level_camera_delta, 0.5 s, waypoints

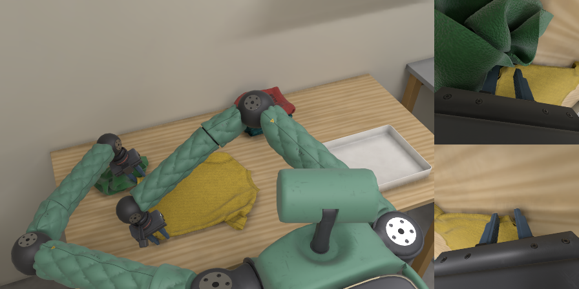R -201 1367 986, 38 92 14, -86 40 -33, 30. L -313 1362 1273, 37 92 14, 86 -40 33, 29. Base. Camera 1389, 0 68 73, 100 1 0

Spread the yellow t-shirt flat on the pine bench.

R482475494487493530500 L490472486486494530501 B500500500
